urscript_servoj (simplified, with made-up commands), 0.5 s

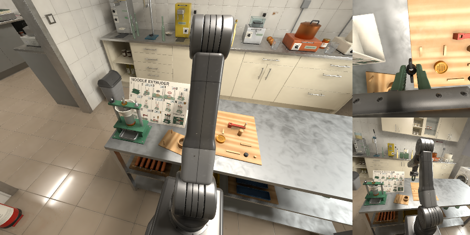R joints -6 43 78 0 58 7, 604 -8 193, 0 -1 -100, -2 -100 1, 20. Torso joints 538. Base. Head 13 45. Camera -88 19 762, 69 16 -71, 23 -97 0
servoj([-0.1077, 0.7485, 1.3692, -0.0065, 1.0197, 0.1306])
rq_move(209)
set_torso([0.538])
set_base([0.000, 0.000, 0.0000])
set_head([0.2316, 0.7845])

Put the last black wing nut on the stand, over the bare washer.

servoj([-0.3728, 0.6237, 1.4467, -0.0001, 1.0659, 0.2919])
rq_move(254)
set_base([0.000, 0.000, 0.0004])
